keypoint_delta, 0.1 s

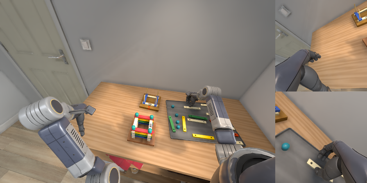R 388 574 550, 0 100 0, 5 0 100, 24, tips 15 27 125, 24 67 125, 6 66 125, -10 40 66, -22 39 60. L -243 423 289, 0 100 0, 13 0 -99, 96, tips 15 12 123, 21 -106 124, 4 -106 125, -13 -107 122, -28 -104 102. Base. Camera 626, 0 64 77, 100 0 0

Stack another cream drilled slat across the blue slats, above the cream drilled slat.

R519506496495500496503501504t500500500i500500500m500500500r500500500l500500500 B500500500
